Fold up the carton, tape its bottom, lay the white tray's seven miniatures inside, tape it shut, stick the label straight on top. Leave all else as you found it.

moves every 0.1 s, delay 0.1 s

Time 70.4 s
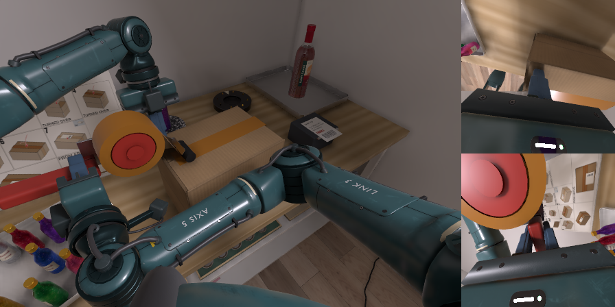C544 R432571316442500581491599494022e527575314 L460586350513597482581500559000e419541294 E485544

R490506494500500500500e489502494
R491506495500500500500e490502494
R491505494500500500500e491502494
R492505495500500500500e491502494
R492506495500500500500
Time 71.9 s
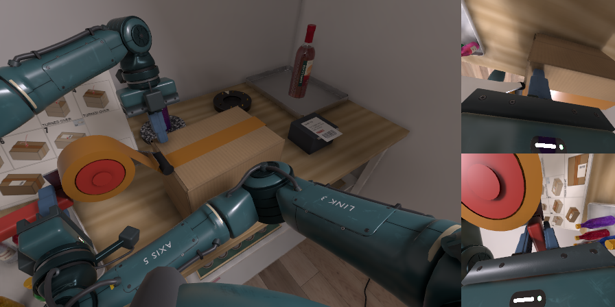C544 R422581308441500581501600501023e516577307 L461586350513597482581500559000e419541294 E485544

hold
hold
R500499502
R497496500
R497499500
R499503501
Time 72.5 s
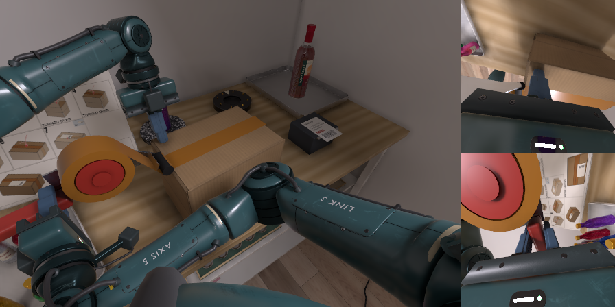C544 R421580308442500581499600499023e515578306 L461586350513597482581500559000e419540294 E485544

R502505503
R504504504
R502501503
R502500503
hold
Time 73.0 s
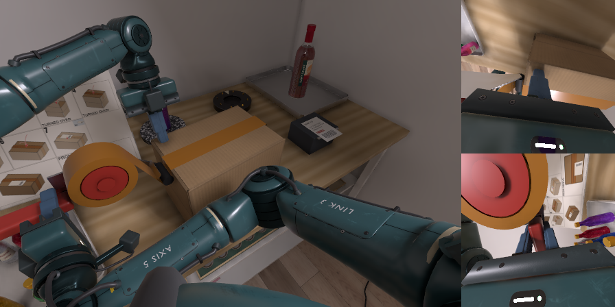C544 R421582308442500581497600497022e516579306 L461586350513597482581500559000e419540294 E485544

hold
R501505503
R501510503
R502512502e501501500
R502511502e501500500
R501507503e501500500
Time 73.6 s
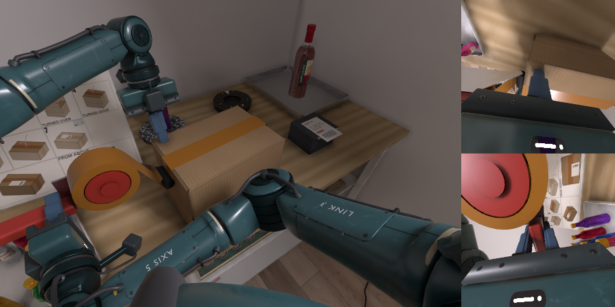C544 R421586308442500581497600497022e516580305 L461586350513597482581500559000e419540294 E485544

R500501502501500499500
R496491499499500502500
R492480495497500505500
R493472492499500502500
R499467494503500497500 L500505500
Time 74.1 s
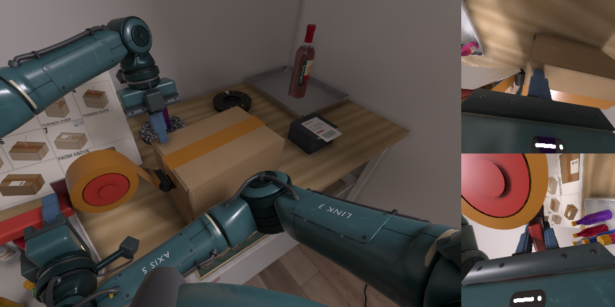C544 R420584307442500581492600494022e515580304 L461586350513597482581500559000e419541294 E485544

R508466500504500495500e500483511 L495491496
R517470508503500496500e510484517 L489474492
R529476518502500499500e525489522 L486461490
R539481527499500502500e538493524 L488462490
R542483531497500504500e545493524 L493477495
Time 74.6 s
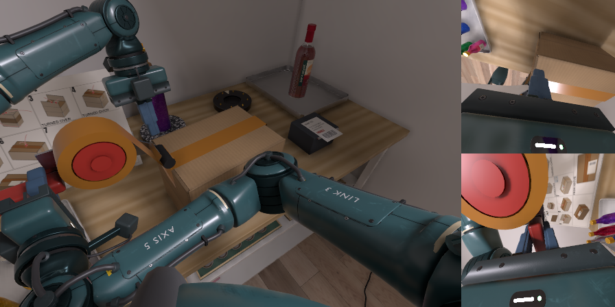C545 R427568309442500581496600497022e519573310 L457576347513597482581500559000e415536292 E485544

R542482532497501505500e547493520
R544480534496501507500e552493517
R545478535494500509500e557492513
R547476536493500509500e560491508
R546476535494501509500e559489503
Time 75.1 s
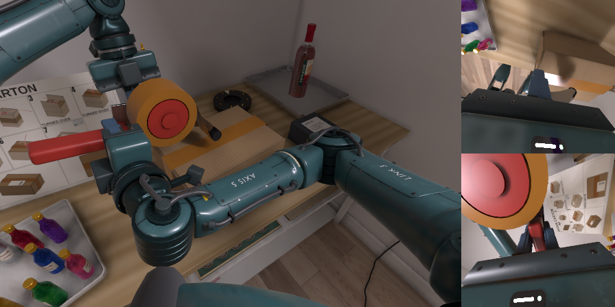C545 R448558325441500581485598489022e547570320 L455571346513597482581500559000e413533291 E485544

R546477535494501509500e559487498
R543478533494501509500e555487494
R526486520497500505500e532492494
R508494506e510497498
Re499499501
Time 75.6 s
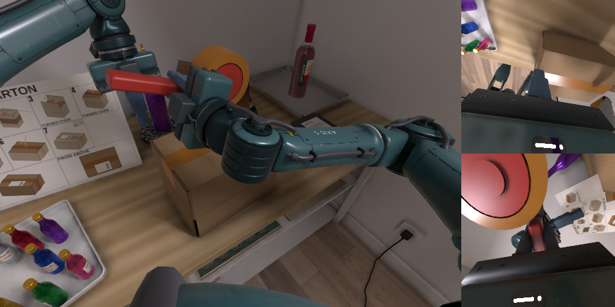C545 R473546343442500581468592476022e576564319 L455571346513597482581500559000e413533291 E485544

hold
R500500500
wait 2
R500500500
hold
R500500500
hold
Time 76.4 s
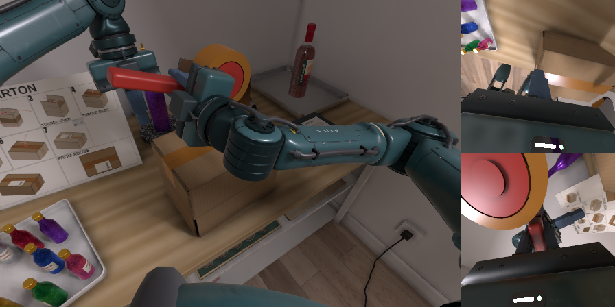C545 R473546344441500581468592476022e576564319 L455571346513597482581500559000e413533291 E485544

hold
hold
R517498513511498498500
R534497527521496495500
R543499532525495489500e561484471
R541499530525496484500 L500499498502499502516
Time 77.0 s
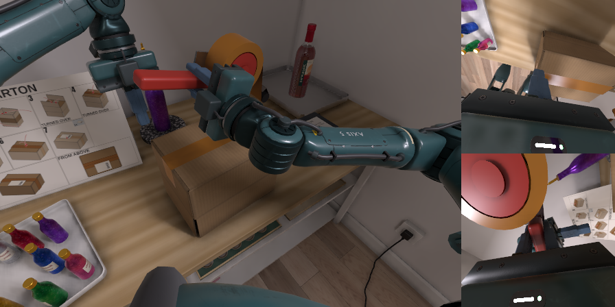C545 R480545350439490578471595490022e588563314 L455571346513597482581500559000e413533291 E485544

R539500529525496479500 L497497494509495511500
R539503529525496476500 L495494490517490520533
R540505529523495473500 L494491488525488521500e478480486
R540509530520495470500 L494490489529488518532
R539512530516495469500 L496490488531489511500
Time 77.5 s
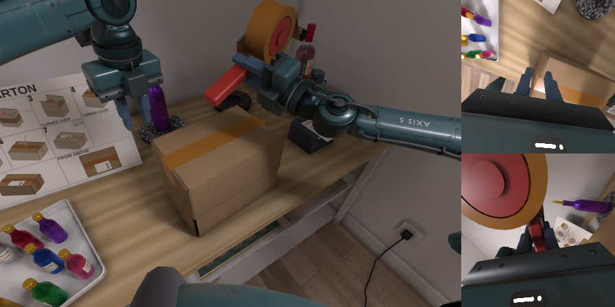C545 R504547368424486563514592537022e611554298 L453568341487598512570501571031e406528287 E485544

R538519529513496468500 L499492488533490504530
R538526528509495466500e505492495 L500497487531490496500
R536532525504495465500e500493501 L502501487528491489529
R532541521499494465500e495493508 L503508490524491481500
R528548516495493464500e489491516 L504513492521490475527
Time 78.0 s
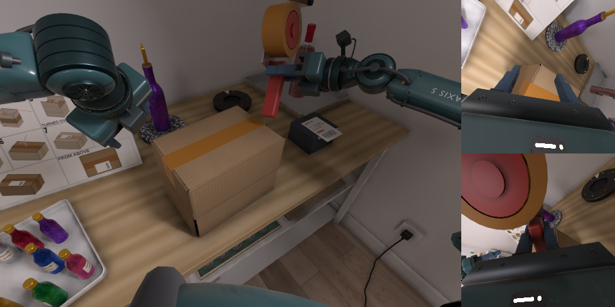C545 R524561383421528554559560555022e615550294 L452566335483578561553455572076e392527278 E485544

R523553511492492463500 L504516494517488470500
R519554507489492464500 L504517496513488466514
R517556504486492463500 L504519497510489462500
R516555502484494463500 L504518498507490460500
R516554500481497464500 L504518498504492459500
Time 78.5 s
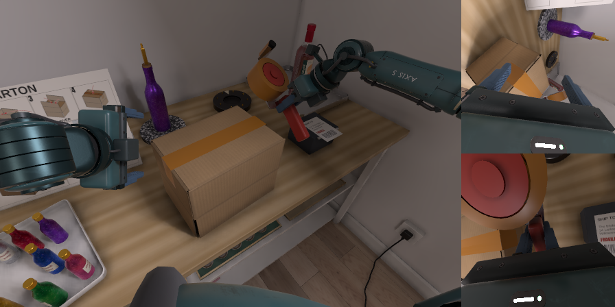C545 R536591388455584530579521558022e604547306 L455575332512560579496421561103e379546264 E485544

R515552499479500466500 L504518498502493459500
R511550500483504475500 L504518498500495459500
R508549500490507486500 L505517498499498461500
R505549499495505494500 L505516497497501463500
R500544500 L505516497496505464500
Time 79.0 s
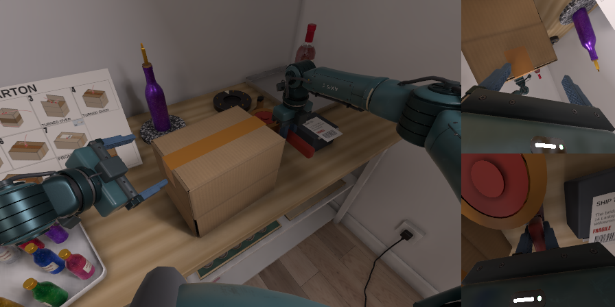C545 R543620388501600501587499550022e578551322 L457584332544538581437448558103e373565244 E485544

R498531499501500501500 L505517497494509466500
R498516500 L505517496493513470500
R499508500 L504517495493515476500
R499506500 L502516495493514484500e497474521
R500504499500500501500 L500518496493510494500e500484517
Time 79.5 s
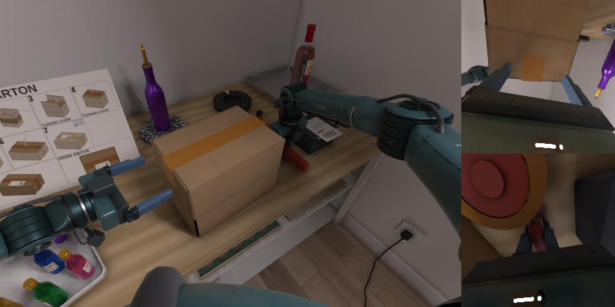C545 R543633388501600501587499550022e573558322 L459594330574516565435495575103e371565239 E485544

R500504499499500501526 L501520497495505501500e501493511
L501512499498502502500e501497506
hold
L500500500
hold
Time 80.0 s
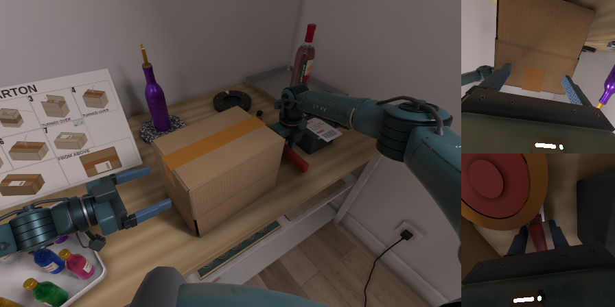C545 R543634389499600501587500550043e573559322 L460600329579519559440500580103e372561244 E485544

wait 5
R501499500
hold
hold
hold
R500488500
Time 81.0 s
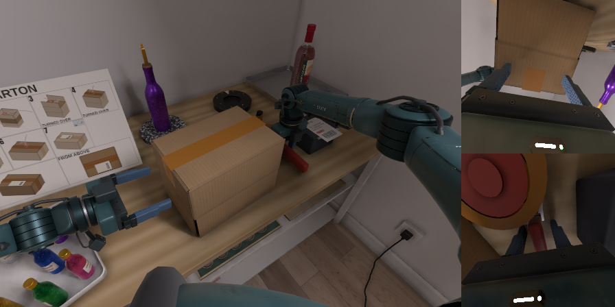C545 R543634388499600500587500550048e573558322 L460600329579519559440500580103e372561244 E485544

R500476500
R500471500
R499472500500499501484
R495477499503490509500e521489494
R489483497507480518472e533495487
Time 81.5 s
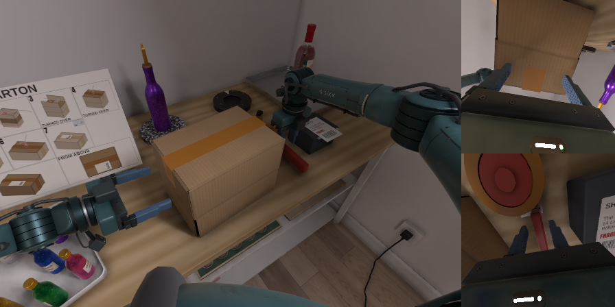C545 R542621388497600501585502552038e577553322 L460600329579519559440500580103e372561244 E485544

R488485495509477522500e535502484
R488485494509476523475e529505485
R488483494509475523500
R487483494509476523500
R487483493508476522500
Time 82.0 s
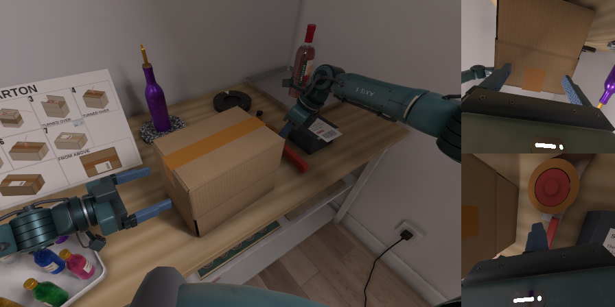C545 R536612385455589508549518585000e592553314 L460600329579519559440500580103e372561244 E485544

R488483492509476522500 L500500500
R487484490509476523500
R487487489509475523500
R485494488509475522500 L500500500499500501500
R485501487509476521500 L500500501
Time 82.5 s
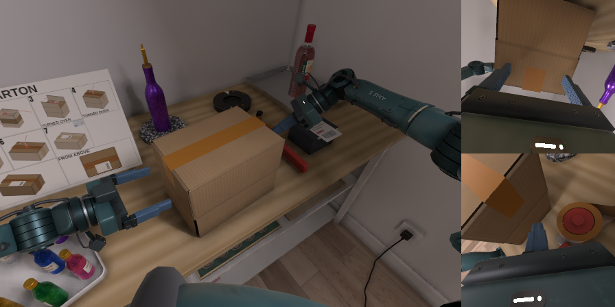C545 R529603380422562492499511599000e593560312 L460601329579519559440500580103e372561244 E485544

R488508489506483516500 L501499501499500501500
R490510491504490509500 L501500500499500501500
R495507495502495504500 L501499500499500501500
hold
R500500500
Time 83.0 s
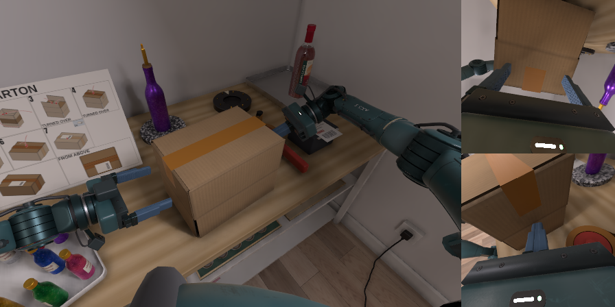C545 R524607376414546478475500597000e584567315 L460600329578522558440500580103e371559245 E485544

hold
hold
R493500495 L508507505
R487500491 L514513510
R487501491 L514510511
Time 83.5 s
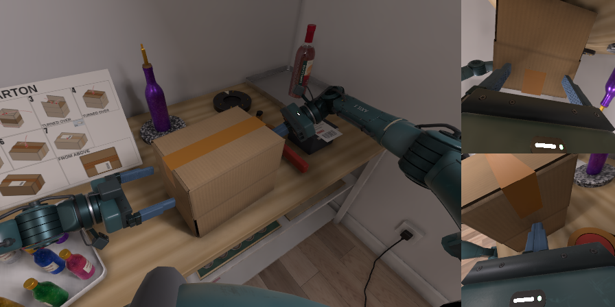C545 R522606374414546478475500597000e584567314 L462602331579522558441501580103e372560247 E485544

R491500493 L510503508
R495499495 L505500504
hold
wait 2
R492501496 L505500504
R491499495 L506498505502500501500
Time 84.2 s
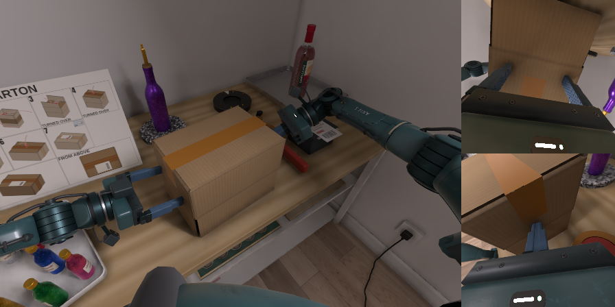C545 R520606373414547479476500597000e588568313 L465604333579521558441501581104e375563250 E485544

R492488494499499501500 L507487506509500506500
R494477493499500501500 L507476507517501512500
R495476492500501501500 L508474507523503515500
R495481493500501501500 L509478507527504516500
R495486493499501501500 L509483507528504516500
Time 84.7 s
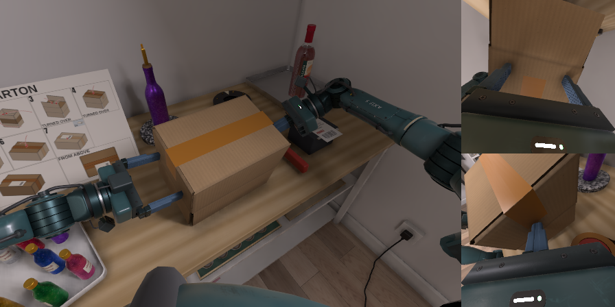C545 R522598372414548483480499598000e592565311 L465596335577520561446469578104e374563249 E485544

R495488492499501501500 L509486506529505515500
R495491492 L510489506529506514500
R495495492499500502500 L510493506529506513500
R495499492499501502500 L510497507529507513500
R495503492499501501500 L510501506529508513500
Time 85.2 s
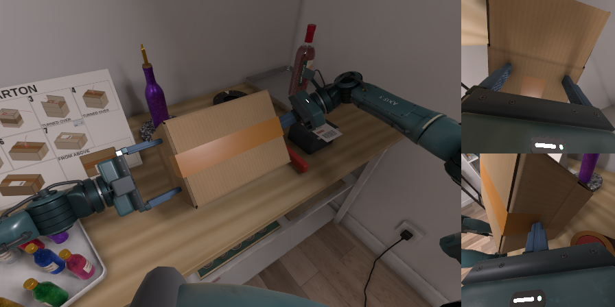C545 R524593371413548486484500599000e598563308 L466591336579510561466425556104e376570246 E485544

R495508492500501501500 L510505506529509513500
R495513492 L510510506529509512500
R495514492499500502500 L511512505528510512500
R495513493499501501500 L511511505528510513500
R495506493499501501500 L510503505527510514500
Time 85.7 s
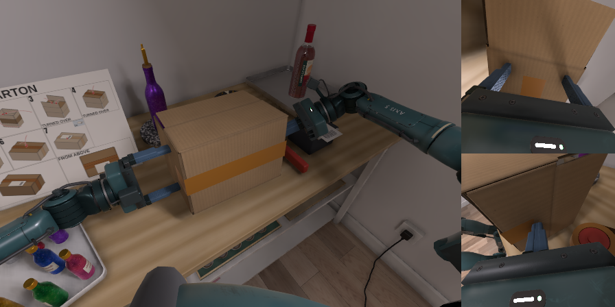C545 R527599370412547492490499600000e601565304 L467596338587501549497400506104e382580248 E485544

R495500493499501501500 L510497504527510514500
R494499493 L510496503527510515500
R493502494 L509500502527509516500
R491506495500499502500 L508503502527508516500
R490508496 L508507501527507516500
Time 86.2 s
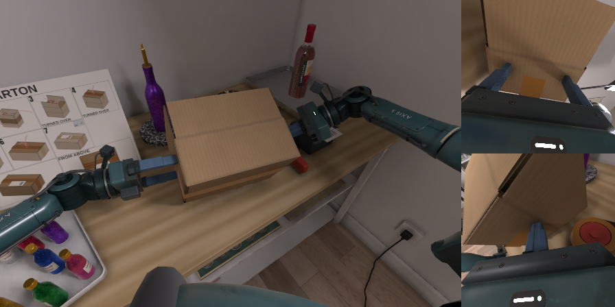C545 R529600369412548494493500600000e604564302 L468597340593506536521410461104e385581253 E485544

R491510495 L509509500527506517500
R490513495 L509512500527505517500
R490516496499498501500 L509515500527504517500e502502503
R490519496e492507505 L508519500527503517500
R490523495 L508522500527503518500
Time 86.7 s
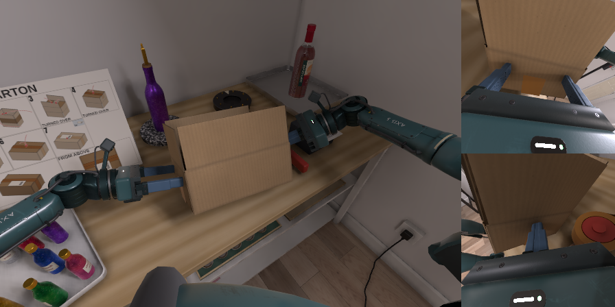C545 R529607369412548495494499600000e603567302 L468604340592519535540457419104e386581254 E485544

R490525495 L508525500526502518500
R490527495 L508525501519501515500
R490525495 L508523501511501512500
R490516495 L508514501505501507500
hold
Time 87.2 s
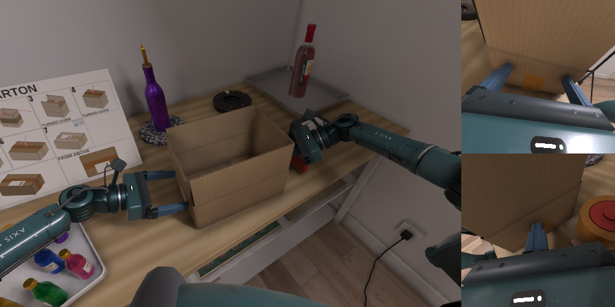C545 R529620369412548495494499600000e599572302 L467617339586531542544499410103e387584251 E485544

hold
hold
R492500497 L502497499500500500500
R495500499499499501500 L496494496499500501500
R499500502500500501500 L491494495499500502500
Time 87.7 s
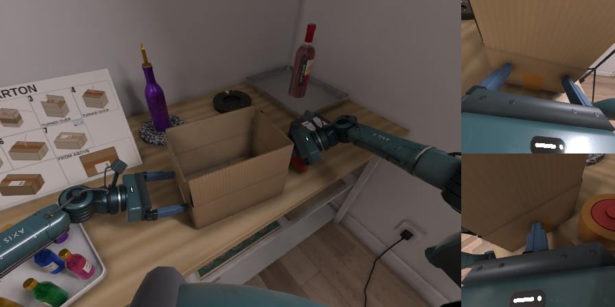C545 R529620369412547495494500600000e599572303 L467617339585532541544500410103e386584251 E485544

R503500504 L487490494500499502484
R504499503500501500500 L484468493503498500500
L482447492505497499472
R500500500 L472448484505494500500
L459460477503490502473
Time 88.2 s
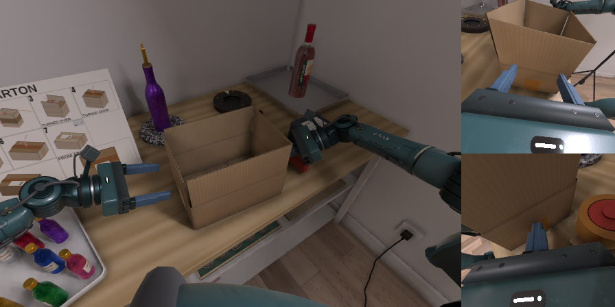C545 R529620370412547495495500600000e598572303 L460603335584531545546503411081e378575245 E485544

R500500500 L448473470501485503500
R499499499 L445486467498481503475
R492499495 L442496465496477503500
R483499489 L440504465495473503500
R474499483 L439511465495470501500
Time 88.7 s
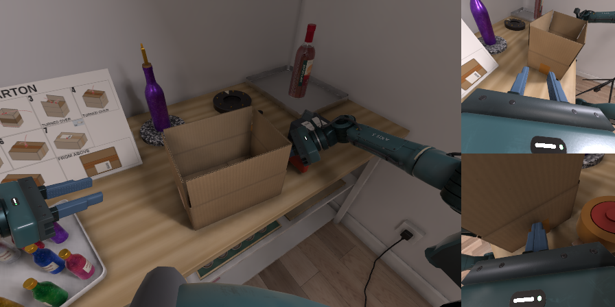C545 R527619368412547495495500600000e599573303 L429591317560537571575506434038e366554216 E485544

R468499480 L440515465496469499500
R466500478 L440518465497467498500
R466500478 L440519464500465497500
R466500479 L439519463504463498500
R466500479 L442516465506464499500
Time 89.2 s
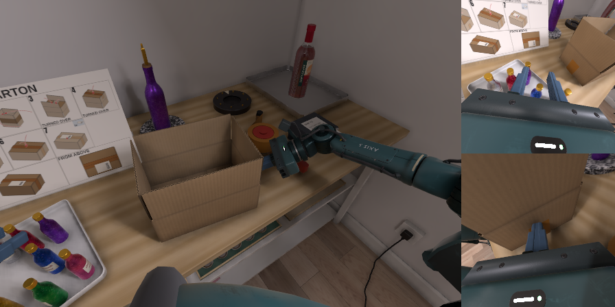C545 R511619358412547495495500600000e600574301 L400598300515540590599501484038e369531195 E485544

R473499483 L465509478504478500500
R481499488 L487504492
R497497497
R509493503499501500500 L501502501500500500500
R512487506491507495500e509481504 L501501500
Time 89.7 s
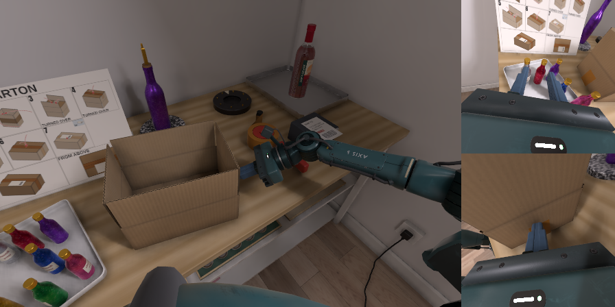C545 R500618351412547495495500600000e599575301 L384602290483534592598499518038e370529193 E485544

R508482505481513489500
R506479503478517487500
R506479502477517487500
R507478502477517487500
R507478502477518487500
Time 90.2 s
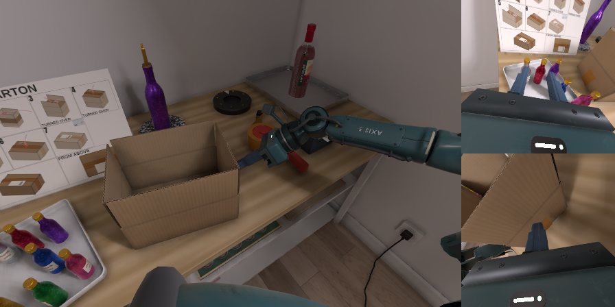C545 R504608353422562497524533591000e603562305 L384602290483534592598499518038e370529193 E485544

R507479501477518487500
R507479501477517487500
R508478501477517487500
R509478500477517487500
R510478499477517486500
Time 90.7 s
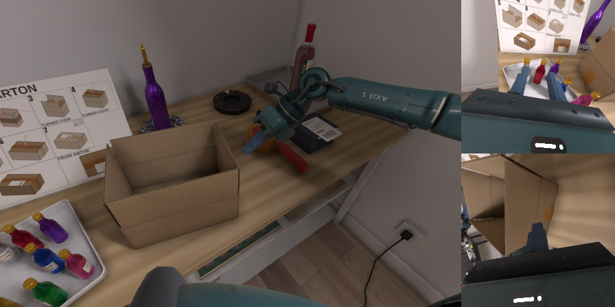C545 R508596353437577490560556557000e601550309 L384602290483534592598499518038e370529193 E485544

R509480499479516487500
R506488500487510493500
R502496500495503498500
hold
R500500500500500500500
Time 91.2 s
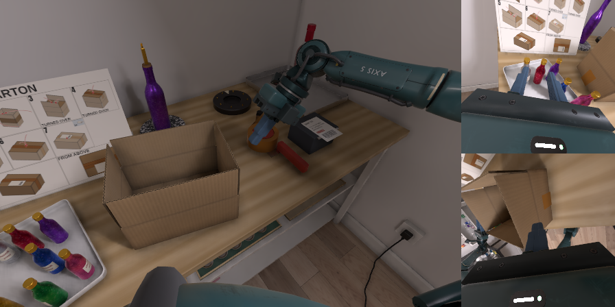C545 R512589353446582480576558529000e597545313 L384602290483534592598499518038e370529193 E485544

R500500500
L500499500
R500495500e500492500 L500495500e500496499
R500487500e500483500 L500487500e500488499
R500479500e500478500 L500480500e500481500
R500477500e500477500 L500477500e500477499
R500477500e500477500 L500477500e500477500
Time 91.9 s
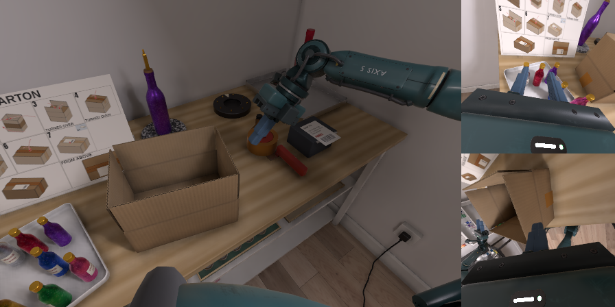C545 R512589353446582480576558529000e597544313 L384602290483534592598499518038e370530193 E485544

R500482500e500480500 L500481500e499481501
R500490500e500488500 L500489500e500490501
R500497500 Le500497501
hold
hold
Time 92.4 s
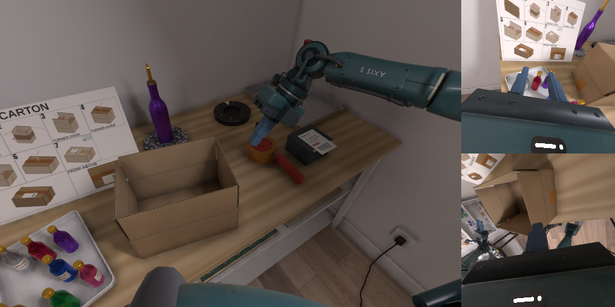C545 R512590353446582480576557529000e597544313 L384603290483534592598499518038e370530193 E485544

B498498501
B491492503
B482484505
B474476508
B469471510
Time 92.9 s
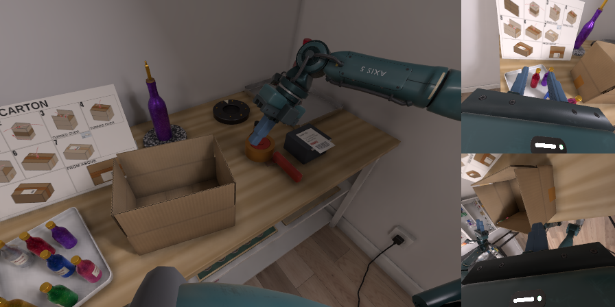C545 R512590353446582480576557529000e597544312 L384603290483535592598499518038e371530192 E485544

B467470510
B467471510
B472476509
B480481507
B489490504
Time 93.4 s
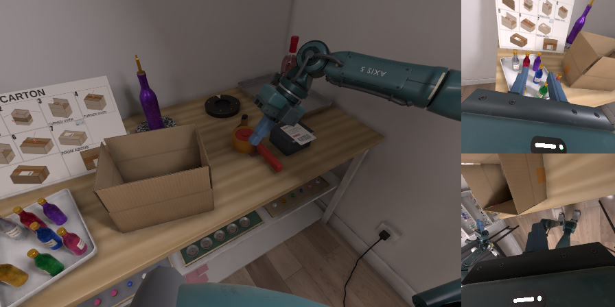C544 R511589353446582480576558529000e598544312 L384603290483534592598499518038e371530191 E485544

hold
hold
hold
hold
hold
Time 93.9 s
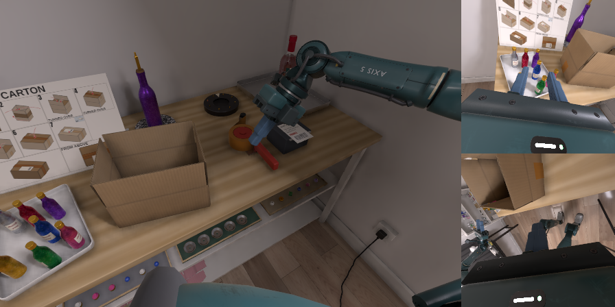C545 R512589353446582480576557529000e597544313 L384603290483534592598499518038e370530193 E485544

hold
L510528508500503500500
L519550514500506501500
L515538511
L506513503
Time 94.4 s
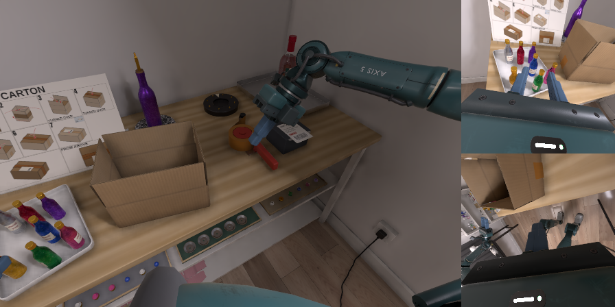C545 R512589353446582480576557529000e597544313 L388614294487534593599500514038e367540199 E485544

hold
hold
L499500500
hold
L499499500
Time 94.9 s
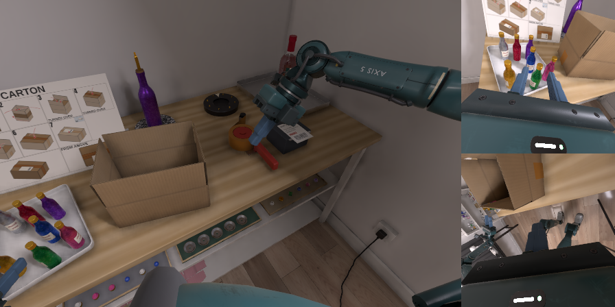C545 R512589353446582480576557529000e597544313 L389617294488534593599500513038e367543201 E485544

L498499500
hold
hold
hold
L501508514
